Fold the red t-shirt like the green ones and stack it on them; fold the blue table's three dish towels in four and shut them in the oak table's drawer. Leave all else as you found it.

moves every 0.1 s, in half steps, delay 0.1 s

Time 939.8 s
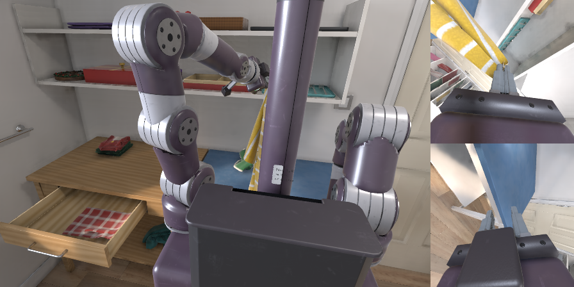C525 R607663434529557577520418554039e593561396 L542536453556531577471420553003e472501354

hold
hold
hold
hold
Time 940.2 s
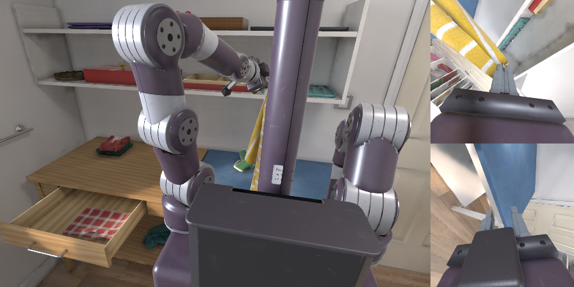C525 R607663434529557577520418554039e593561396 L542536453556531577471420553003e472501354

hold
hold
hold
hold
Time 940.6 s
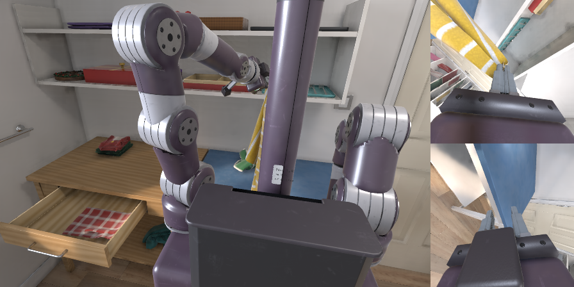C525 R607663434529557577520418554039e593561396 L542536453556531577471420553003e472501354

hold
hold
hold
hold
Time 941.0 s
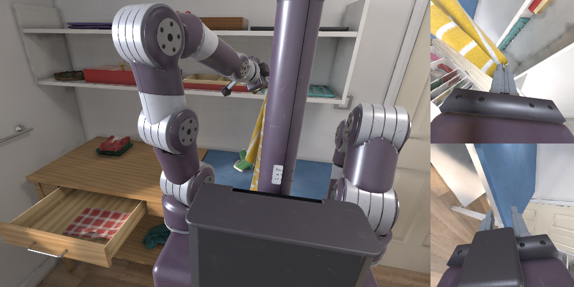C525 R607663434529557577520418554039e593561396 L542536453556531577471420553003e472501354

hold
hold
hold
hold
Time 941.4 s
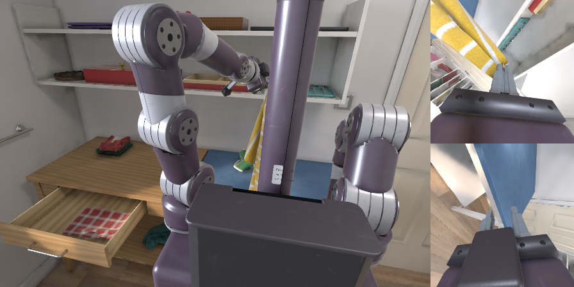C525 R607663434529557577520418554039e593561396 L542536453556531577471420553003e472501354

hold
hold
hold
R484506503504494499500 L506530507498502509500
R470514505510488497500 L515564514497506518500
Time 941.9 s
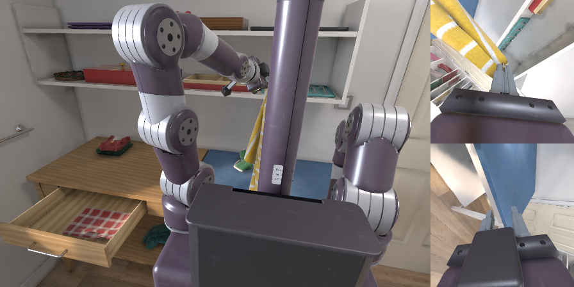C525 R607663434529557577520418554039e593561396 L542536453556531577471420553003e472501354

R466516506511486497500 L519574521496506522500
R467514508510486497500 L520566523496506522500
R464514507510484497500 L520554523498506521500
R464514507511486497500e496540520 L518544524498506520500
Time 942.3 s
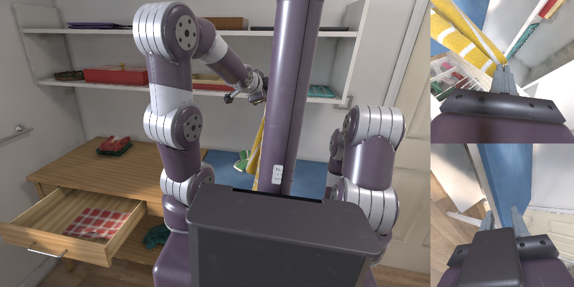C525 R601667435523551583514414550039e591569397 L546550457554541574485418556003e479499363

R466512504510488497500e489538518 L519534528498504513500e532498543
R466512506508490498500 L520528532e532498545
R467510508508492500500 L519522536499498502500e532500543
R464510507508492500500 L520518538e532506543
